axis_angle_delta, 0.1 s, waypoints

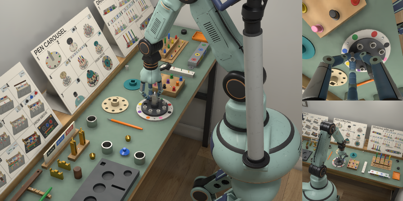R 343 -145 46, 0 0 -100, -32 95 0, 10, tips 0 -13 146, 11 6 146, -11 6 146. Base. Camera -34 1311 1187, 20 -77 -61, -97 -25 0

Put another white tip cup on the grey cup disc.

position: 0.0 0.0 -0.1; rotation: -0.51 -0.84 -0.20 0.2; gripper: 0.0; thumb: 0.0 0.8 -0.4; index: -0.9 -0.5 -0.5; middle: 1.0 -0.6 -0.6
base: 0.0 0.0 0.0
